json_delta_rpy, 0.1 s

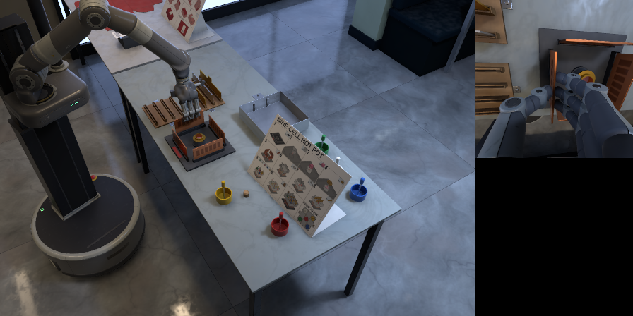R 402 494 917, 12 -3 -99, 96 -27 12, 0, tips 0 -13 176, 30 9 178, 0 9 179, -30 9 178. Base. Camera 1610 -412 2199, -48 49 -73, 71 70 0

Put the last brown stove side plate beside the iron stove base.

{"arm": {"position": {"x": -0.1, "y": 0.5, "z": -3.5}}}
